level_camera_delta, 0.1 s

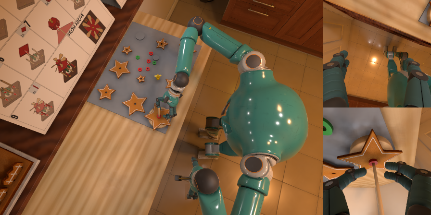R 20 987 283, -36 81 -46, 64 -15 -75, 36, tips 0 -30 130, 12 24 131, -12 22 131. L 140 829 -37, -1 100 -1, 10 1 100, 126, tips 0 75 145, 12 -74 147, -12 -74 147. Base. Camera 1058, 2 95 31, 100 -2 0

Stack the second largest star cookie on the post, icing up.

R507494526501492502538t500478514i500522514m500524514 L500500500 B500500500
